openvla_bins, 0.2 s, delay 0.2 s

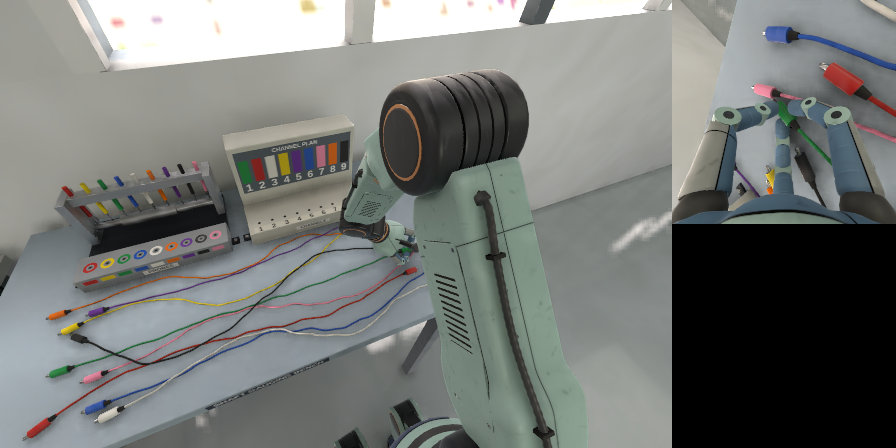R 196 71 778, 60 34 72, -71 65 28, 14, tips 0 -15 145, 14 6 145, -14 6 145. Base. Camera 631, 0 -69 -73

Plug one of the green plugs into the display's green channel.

128 123 123 124 120 135 73 128 128 128 129 129 128 127 129 128 128 128 128
